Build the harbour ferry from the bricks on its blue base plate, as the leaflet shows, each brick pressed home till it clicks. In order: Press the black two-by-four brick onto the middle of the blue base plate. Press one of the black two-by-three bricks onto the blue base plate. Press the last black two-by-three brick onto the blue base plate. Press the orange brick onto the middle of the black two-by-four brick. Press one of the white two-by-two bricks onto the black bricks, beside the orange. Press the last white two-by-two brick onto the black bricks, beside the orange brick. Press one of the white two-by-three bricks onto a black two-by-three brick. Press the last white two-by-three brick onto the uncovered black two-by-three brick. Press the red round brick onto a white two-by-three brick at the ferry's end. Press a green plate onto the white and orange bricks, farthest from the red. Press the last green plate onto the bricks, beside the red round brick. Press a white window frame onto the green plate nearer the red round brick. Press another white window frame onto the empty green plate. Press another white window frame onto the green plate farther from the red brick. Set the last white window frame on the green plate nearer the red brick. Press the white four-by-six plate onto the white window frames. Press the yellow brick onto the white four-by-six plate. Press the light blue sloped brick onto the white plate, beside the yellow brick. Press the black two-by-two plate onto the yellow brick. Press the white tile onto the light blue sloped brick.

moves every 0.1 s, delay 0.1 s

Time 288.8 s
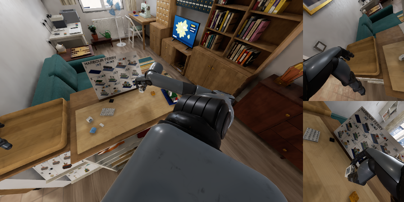C551 R481631390497600501423497563014t516525623i525567625m506545563r487542557e574588321 L368587282500600500585500447096t517513622i529394623m506393625r482393621e397583190 E442551

R554493514500519500500
R554492513500519499500
R553492514500519499500t505516496r500501500
R552493516500520499500
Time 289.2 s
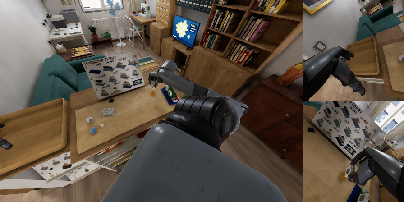C551 R503627397497600502443497582014t516525623i525567625m506545563r487542557e581587311 L368587282500600500585500447096t517513622i529394623m506393625r482393621e397583190 E442551

R552493517500520499500
R552495517500519499500
R549505516500518500500
R544516514500516500500
